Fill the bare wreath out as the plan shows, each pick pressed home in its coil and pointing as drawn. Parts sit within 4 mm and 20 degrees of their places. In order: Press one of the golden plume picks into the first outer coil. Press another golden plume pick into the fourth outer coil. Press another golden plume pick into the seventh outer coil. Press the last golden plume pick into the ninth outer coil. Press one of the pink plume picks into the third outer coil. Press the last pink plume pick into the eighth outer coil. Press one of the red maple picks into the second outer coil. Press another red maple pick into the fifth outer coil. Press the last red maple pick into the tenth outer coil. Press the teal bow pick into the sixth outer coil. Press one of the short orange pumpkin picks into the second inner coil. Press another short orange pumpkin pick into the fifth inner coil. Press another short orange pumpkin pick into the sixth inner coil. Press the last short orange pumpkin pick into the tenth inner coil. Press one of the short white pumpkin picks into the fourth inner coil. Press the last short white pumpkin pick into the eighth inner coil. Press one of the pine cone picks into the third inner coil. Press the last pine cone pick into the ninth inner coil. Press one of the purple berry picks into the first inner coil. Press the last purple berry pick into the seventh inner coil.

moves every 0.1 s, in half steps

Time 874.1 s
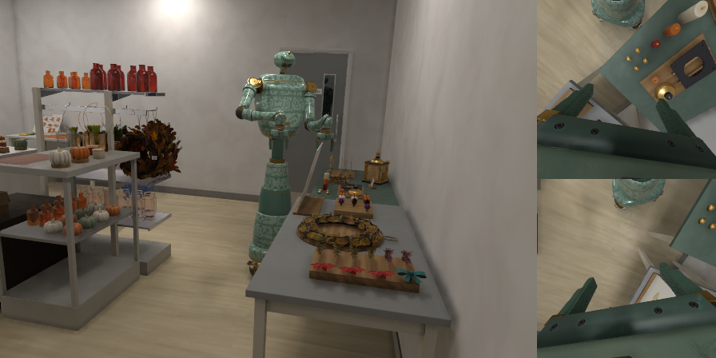C513 R522605913500600500593500538110e457546944 L607609943500600500593500538110e587568999

hold
L501496498
L507484486495504497500
L517462466487510495500e534494491
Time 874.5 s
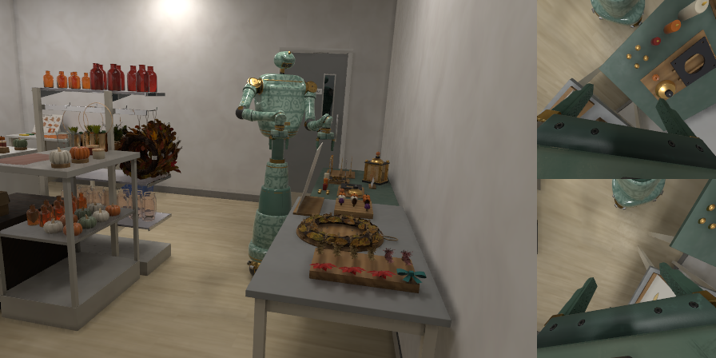C513 R522605913500600500593500538110e457546944 L608607941501600497593500536110e587568999

R499498502 L527436448480518492500e559486486
L533414436474526489500e578476480
L531396431472534488500e593466476
L529384436473542486500e610452478
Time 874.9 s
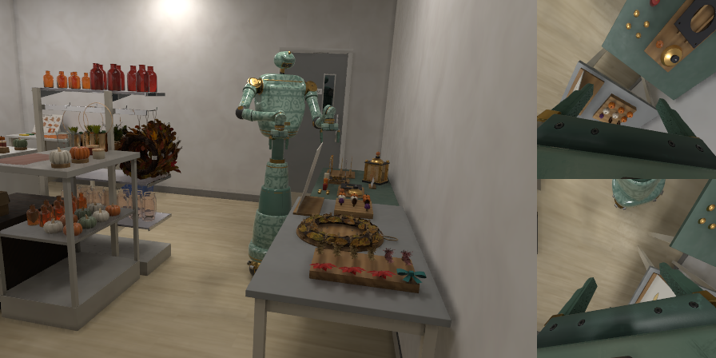C513 R522605914500600500593500538110e457546944 L614588928507597479599496516110e602563999

L525382452477546484500e619438483
L523386473484550483500e628422492
L524404501495550484500e630410502
L530424529505544487500e625398515
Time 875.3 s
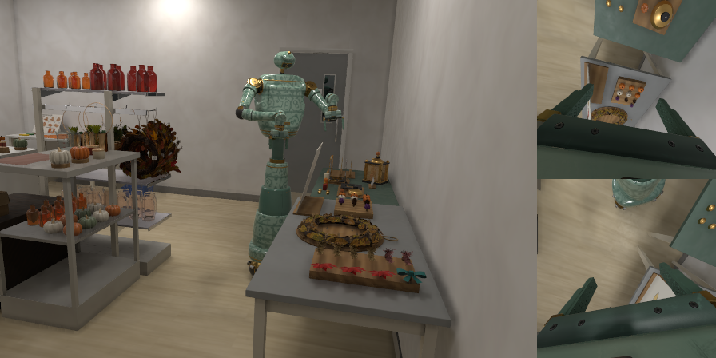C513 R522605914500600500593500538110e457546944 L619566924510594468597484482110e628548999

L537444555514538489500e617392531
L544460577522530493500e603392544
L549474593528522499500e588400557
L549484602529512504500e572410562
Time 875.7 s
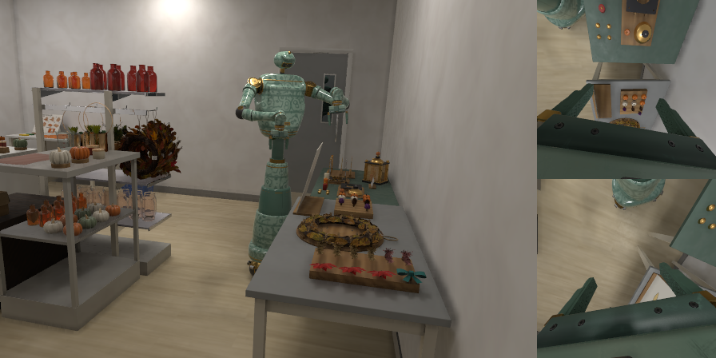C513 R522605914500600500593500538110e457546944 L628559940509598481591484462110e649527999

L543490603529504508500e555422562
L536492595526500511500e543432561
L527492579521498511500e530448551
L516494560516498508500e520462540
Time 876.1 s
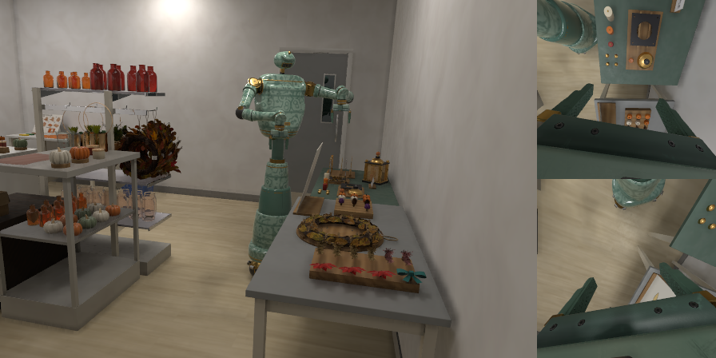C513 R522605914500600500593500538110e457546944 L635557958502600497592497460110e659513999

L508496538511498506500
L502498517
hold
hold
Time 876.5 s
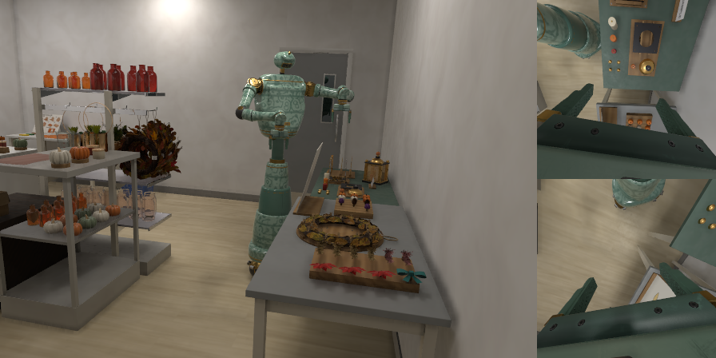C513 R522605914500600500593500538110e457547944 L636557962500600500592500460110e660510999

hold
B501499500
B502498500
B503497501
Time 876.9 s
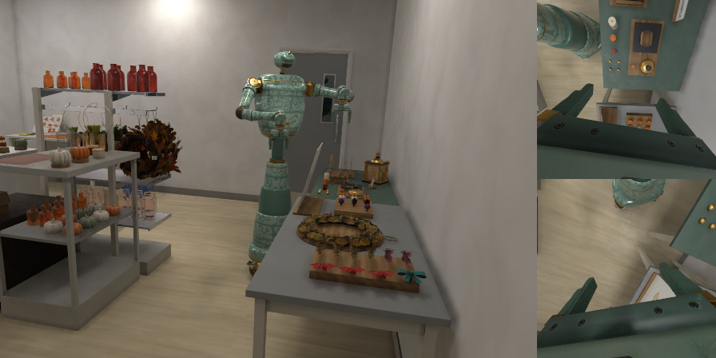C513 R522605913500600500593500538110e456547943 L636557961500600500592500460110e660510999

B503497501
B504496501
B505495501
B507493502
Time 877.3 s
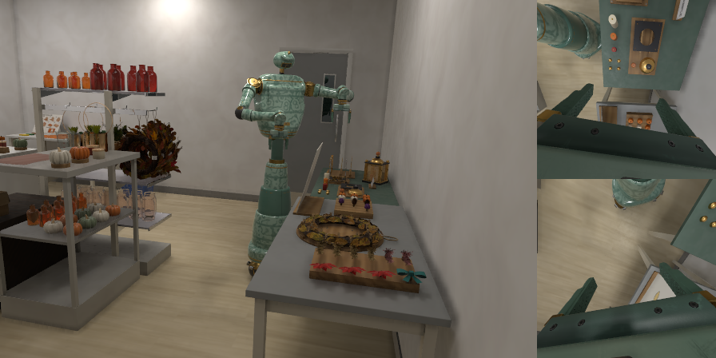C513 R521605911500600500592500538110e456547941 L635557959500600500592500461110e659510999

B508492502
L498500499 B509491502
B509491502
B510490503
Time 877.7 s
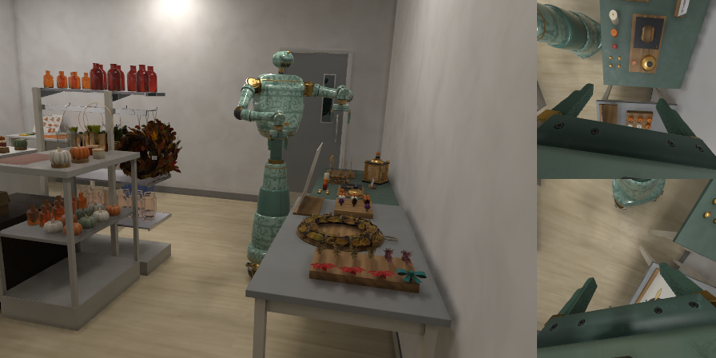C513 R520605905500600500592500539110e454547936 L633557955501600500592500461110e657510999

B511489503
B512487503
B513487503
B514486503
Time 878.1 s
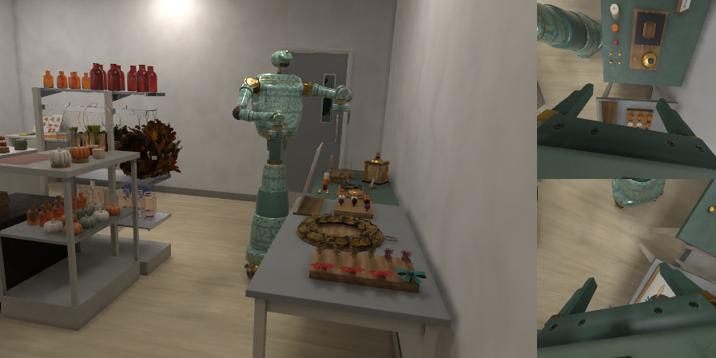C513 R518605899500600500592500540110e452547929 L631557949501600500593499462110e654510999

B515485504
B516484504
B517483504
B518483504
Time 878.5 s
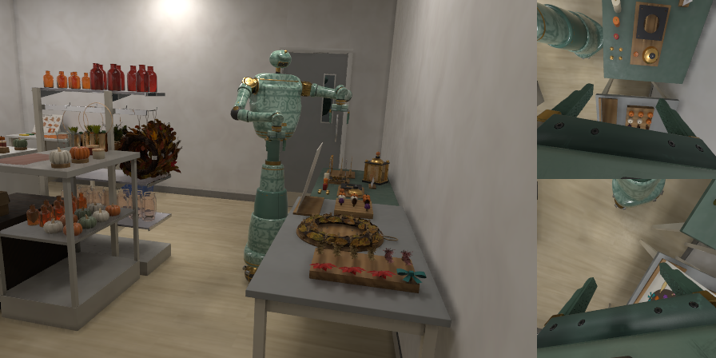C513 R516605890500600500591500541110e450547919 L628557942500600500593500463110e651510999

B518482505
B519481505
B520480505
B521479505
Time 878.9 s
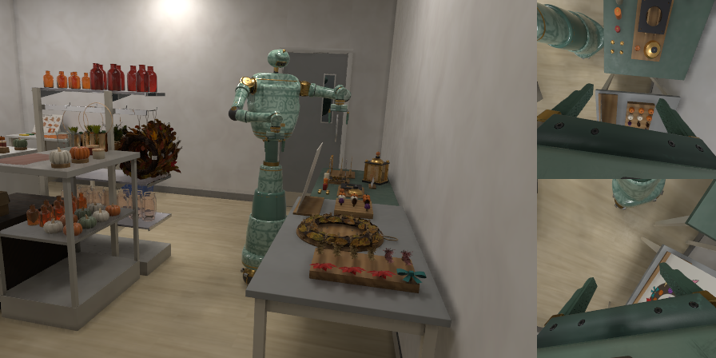C513 R514605879500600500591500542110e447547908 L625557933500600500594500465110e647510999

B521478505
B522478505
B523477506
B524477506
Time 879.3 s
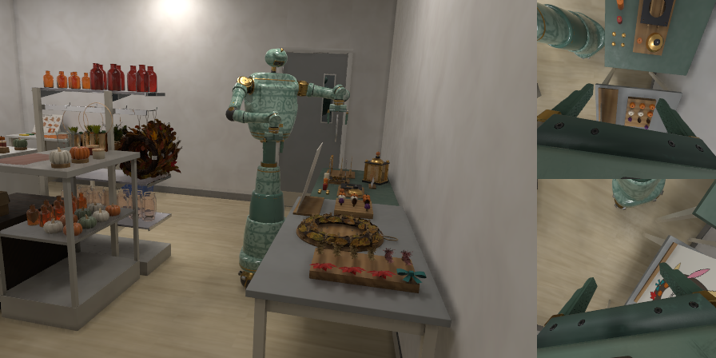C513 R511605867500600500590500543110e444547895 L621557922500600500594500466110e642510992

B524476506
B525475506
B526474506
B526474506
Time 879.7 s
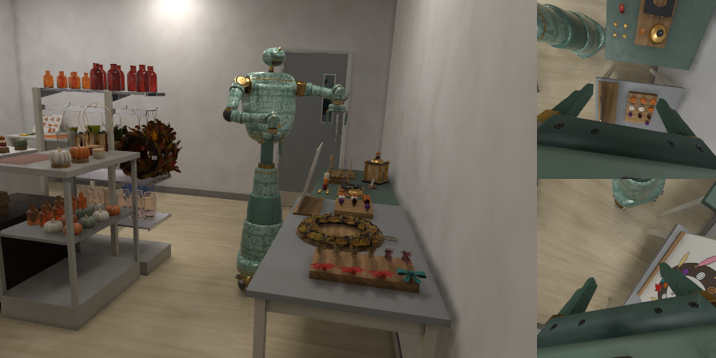C513 R508605853500600500589500545110e441547879 L618557910500600500595500468110e637510981

B526473507
B527473507
B528473507
B528472507
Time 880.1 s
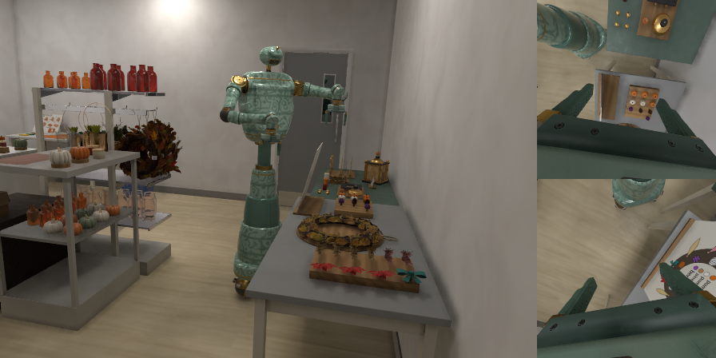C513 R505605838500600500588500547110e438547863 L614557897501600500595500470110e632510968

B529471507
B530470507
B530470507
B530470507
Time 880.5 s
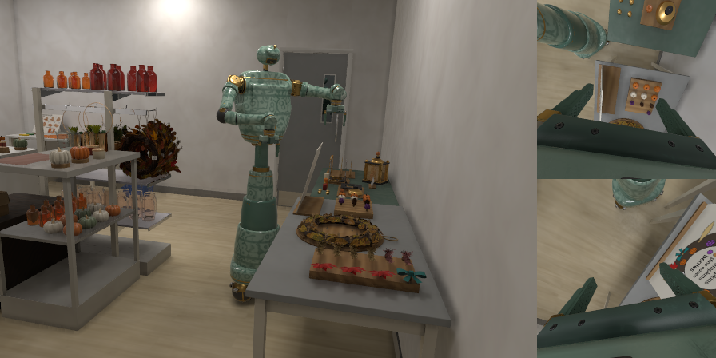C513 R502605821500600500587500549110e434547845 L610557882501600500596500472110e626510954

B530470507
B531470508
B531469508
B531469508
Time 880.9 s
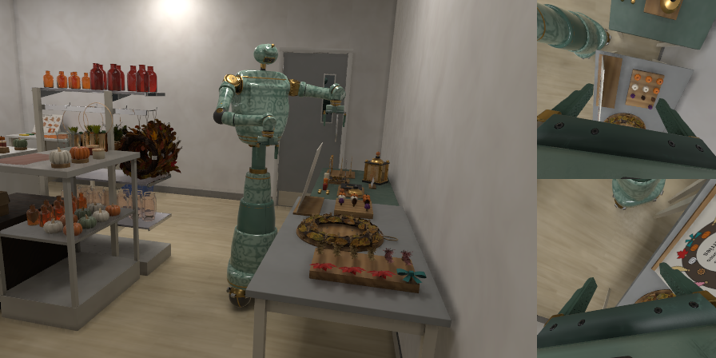C513 R500605804500600500586500550110e431547826 L606557868500600500597500474110e621510940

B532468508
B532468508
B532468508
B532468508
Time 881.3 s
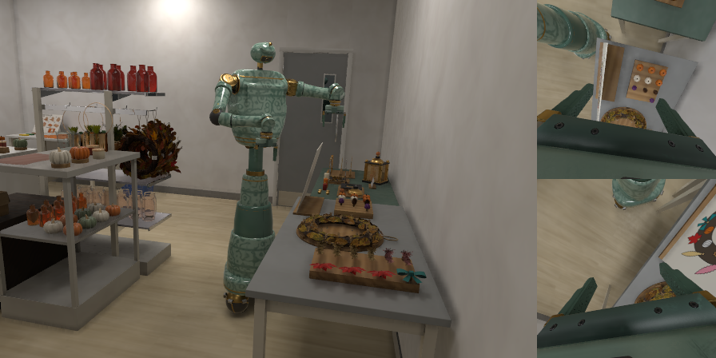C513 R498605786500600500585500553110e429547807 L602557852501600500597500476110e616510925

B533468508
B533468508
B533468508
B532467508
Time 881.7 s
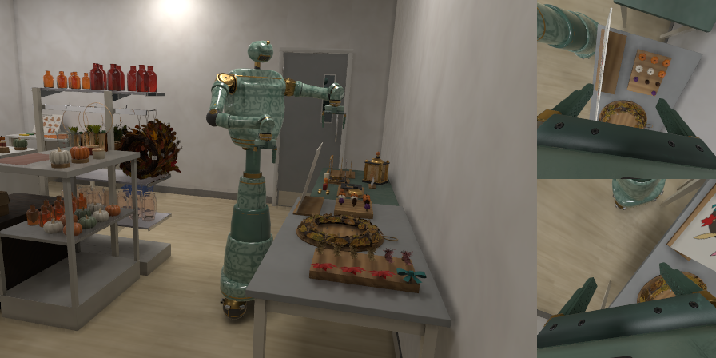C513 R497605767500600500584500554110e427547787 L599557836500600500598500478110e611510909

B532467508
B532467508
B533467508
B533468508
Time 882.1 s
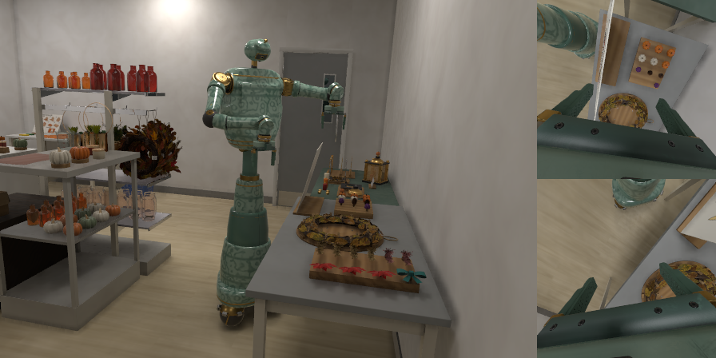C513 R495605749500600500583500556110e425547767 L596557820501600500598499481110e606510893

B533468508
B532468508
B532468508
B532468507
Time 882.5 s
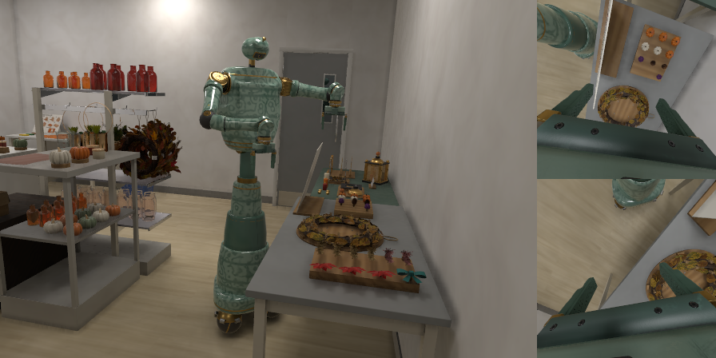C513 R494605730500600500581500558110e424547747 L594557804500600500599500483110e602510877

B532468507
B532468508
B531469508
B531469508
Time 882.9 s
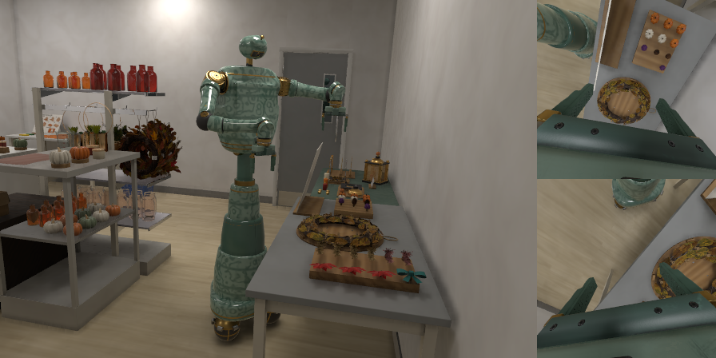C513 R494605712500600500580500560110e423547727 L592557788500600500599500485110e598510862

B530470507
B530470507
B530470507
B530471508
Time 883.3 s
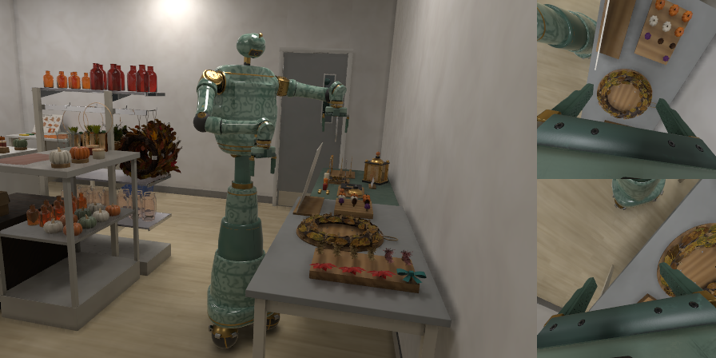C513 R494605695500600500579500562110e423547708 L590557773500600500599500487110e595510847

B529471507
B529471507
B528472507
B527473507
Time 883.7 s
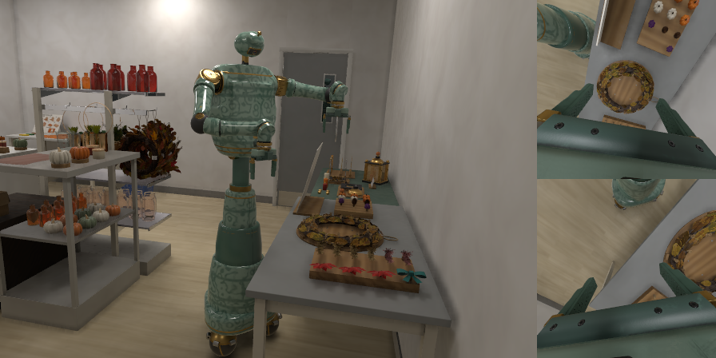C513 R494605679500600500577500563110e423547691 L589557759501600500599500489110e592510832

B527473506
B527474506
B526474507
B525475507
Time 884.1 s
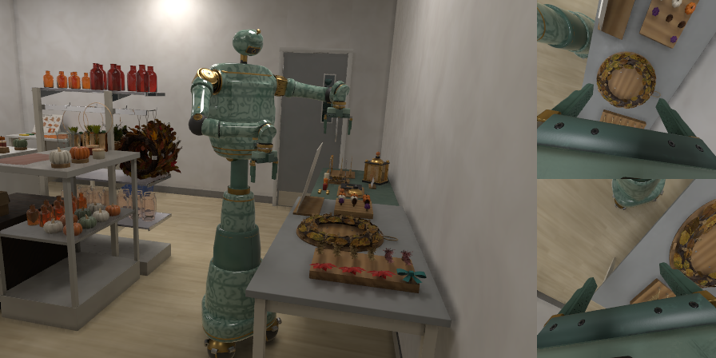C513 R495605664500600500576500565110e423547674 L588557746500600500600500491110e590510819

B524475506
B524476506
B523477506
B523478505
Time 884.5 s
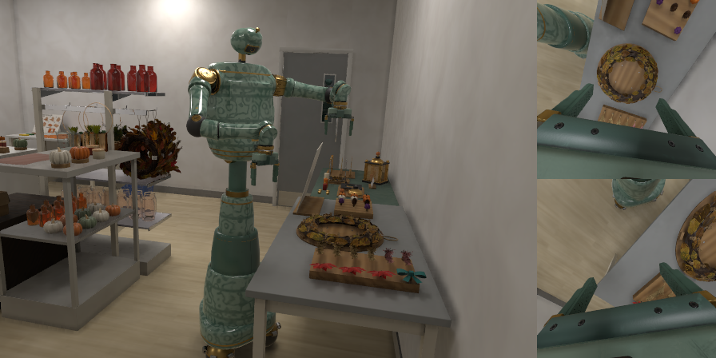C513 R496605651500600500575500566110e424547659 L587557734501600500600499493110e588510807

B522478505
B521479505
B520480505
B520480505
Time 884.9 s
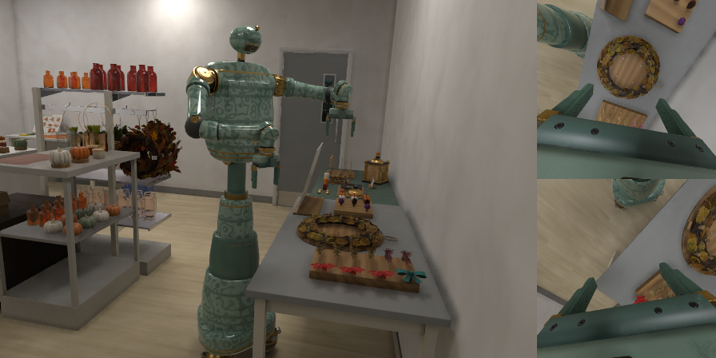C513 R496605639500600500574500567110e425547646 L587557723500600500600500494110e587510797

B519481505
B518482504
B517483504
B516484504
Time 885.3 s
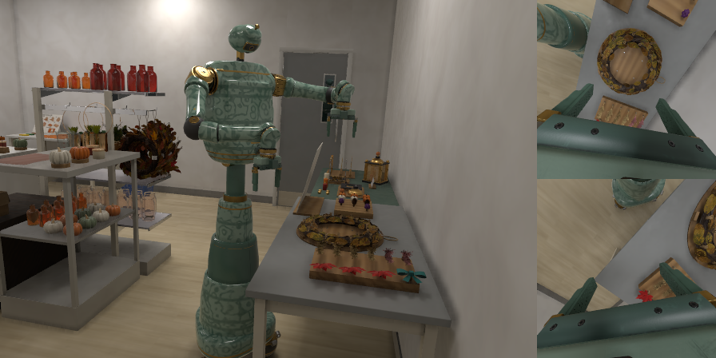C513 R497605629500600500573500568110e425547635 L587557714500600500600500496110e585510787

B515485504
B515485504
B514486503
B513487503
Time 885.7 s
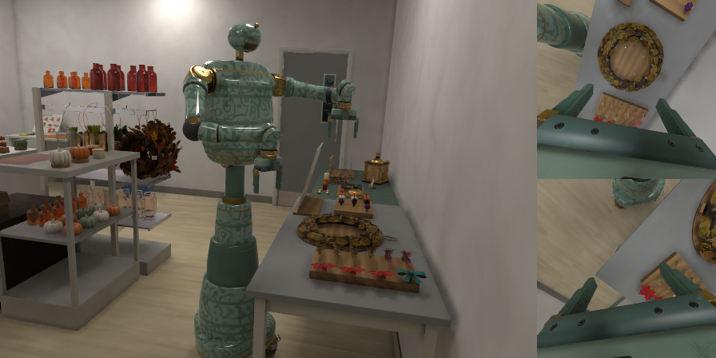C513 R498605621500600500572500569110e426547626 L587557707500600500600500497110e585510780

B511488503
B511489503
B510491502
B509492502
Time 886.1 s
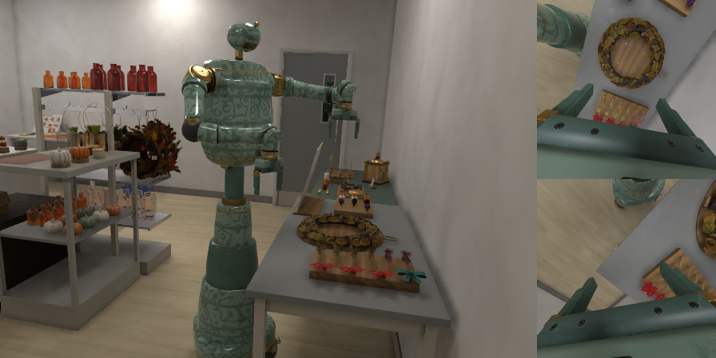C513 R499605615500600500572500570110e427547619 L587557702501600500600499497110e584510774

B507492502
B507492502
B506494501
B505495501
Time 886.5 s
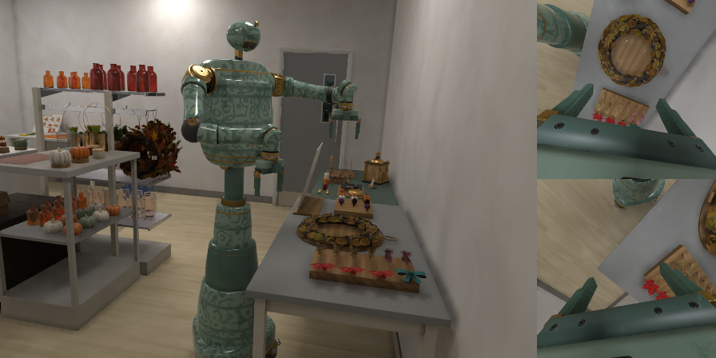C513 R499605611500600500572500570110e427547615 L586557698501600500600499498110e584510771

B504496501
B503497501
B502498501
hold
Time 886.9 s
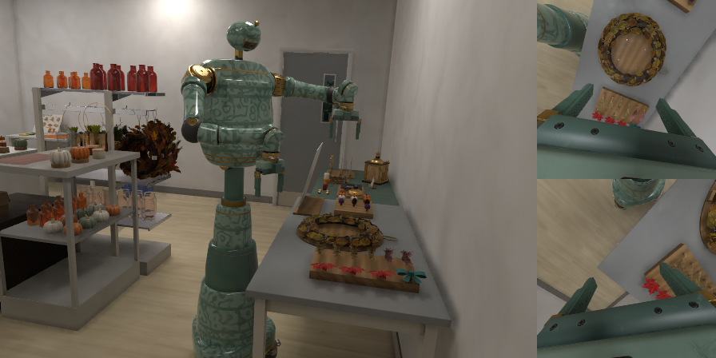C513 R500605610500600500571500570110e428547613 L587557697500600500600500498110e583510769

B501499500
B503497499
B506495498
B508492497
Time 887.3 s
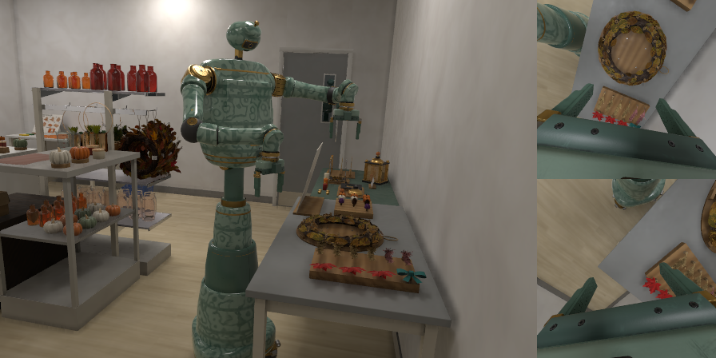C513 R499605608500600500572500570110e427547611 L587557695500600500600500498110e584510767

B511489496
B514486496
B516483495
B518481494
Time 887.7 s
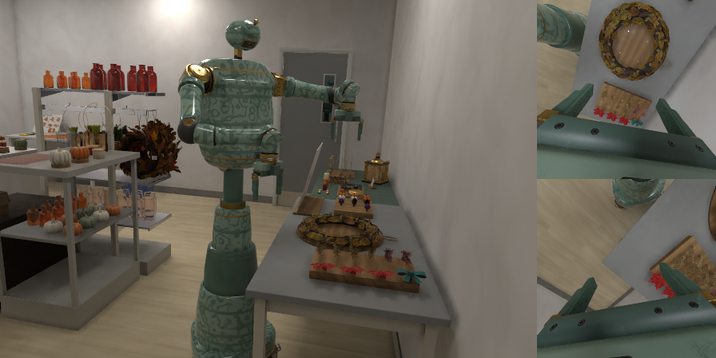C513 R497605598500600500573500569110e426547604 L586557685500600500600500497110e584510758

B520479493
B523477492
B525475492
B526473492
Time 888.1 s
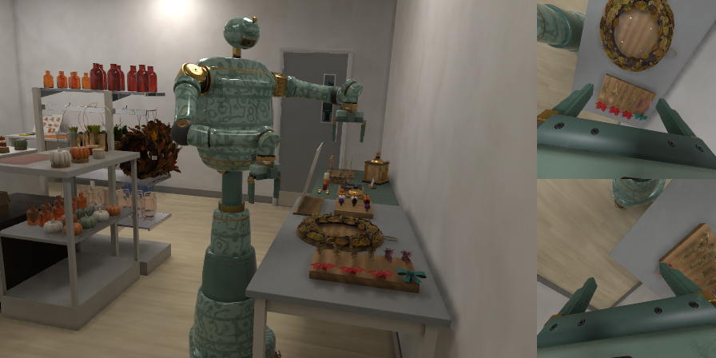C513 R494605584500600500574500567110e423547591 L585557668500600500600500494110e584510742

B527472491
B528471490
B529470490
B530469490
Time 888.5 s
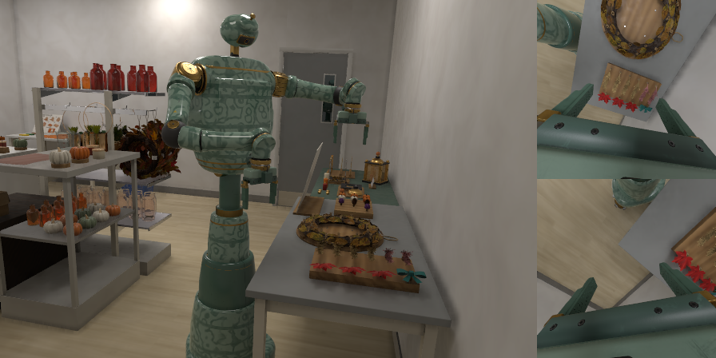C513 R490605566500600500576500565110e419547576 L583557647500600500600500491110e584510722

B530469490
B531469490
B530469490
B529470491
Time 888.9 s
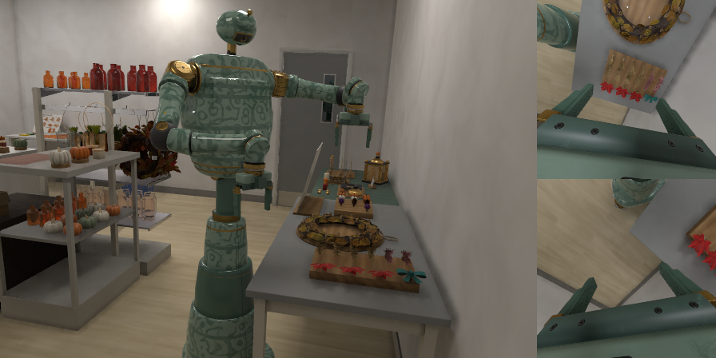C513 R485605547500600500578500563110e414547559 L580557625500600500599500489110e584510700

B528471491
B527472491
B526473491
B525475492
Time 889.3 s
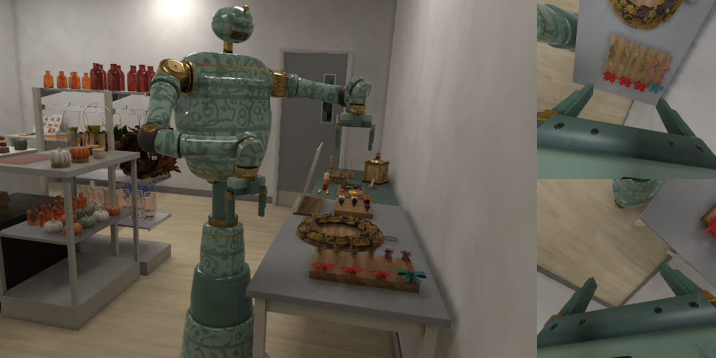C513 R479605530500600500579500561110e409547544 L577557606500600500599500486110e582510680

B523477493
B520479493
B518482494
B515484495
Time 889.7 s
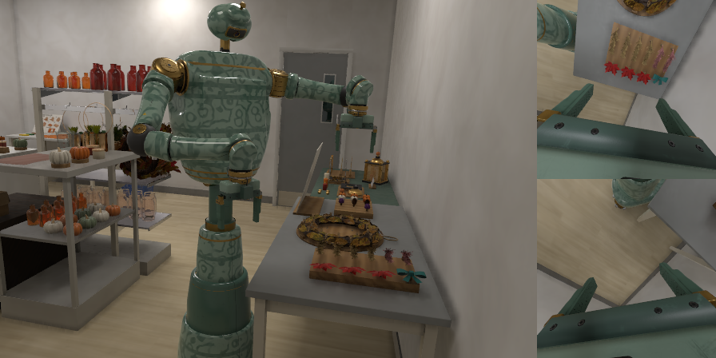C513 R475605518500600500581500559110e405547532 L574557592501600500599499484110e581510665

B513487496
B510489496
B508492497
B505495498
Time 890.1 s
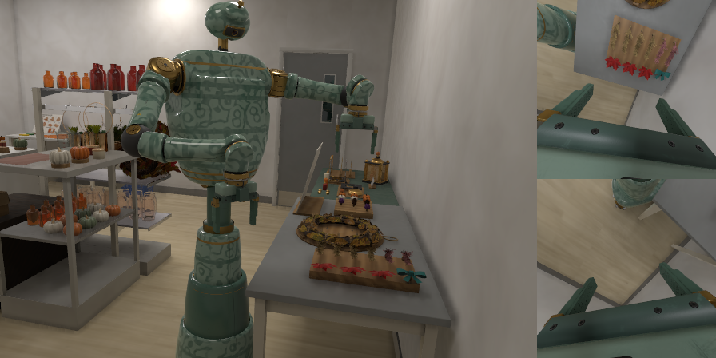C513 R473605512500600500581500559110e403547526 L573557585501600500599500483110e580510658

hold
R501498503
hold
hold
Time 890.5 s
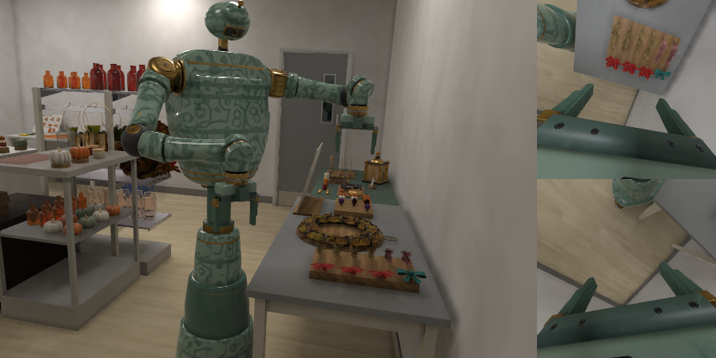C513 R473605512500600500581500558110e403547526 L573557586500600500599500483110e580510657

hold
hold
R500502500 L500502500
R499506502e499504497 L499508502e500504500
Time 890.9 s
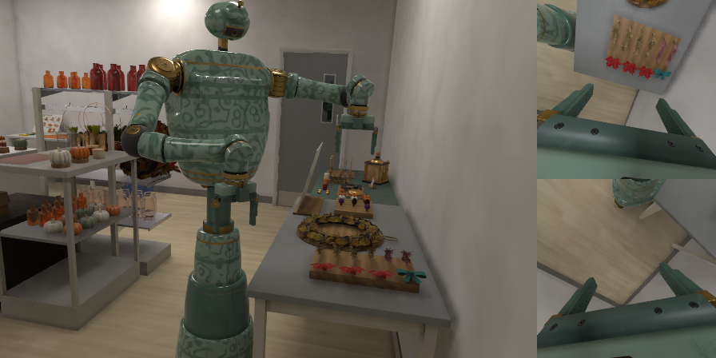C513 R473605512500600500581500558110e403547526 L573558585500600500599500483110e580510657

R499516502e498510495 L499516502e502512501
R500524500e499520493 L500524500e502520501
R500534500e500528496 L500532500e502528501
R499542502e500534496 L500540500e502536501
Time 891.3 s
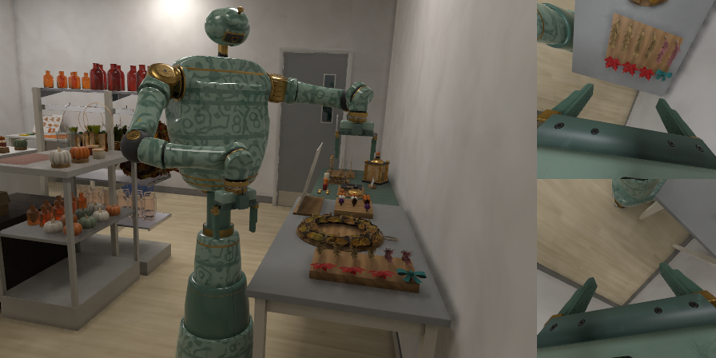C513 R473612512499600500581500558110e403550525 L573564585500600500599500483110e581514657

R499548502e499538497 L499548502e502542501
R500550500e501542498 L499550502e502542501
R500546500e501540498 L499548502e502542501
R500542500e500538496 L500542500e502540501
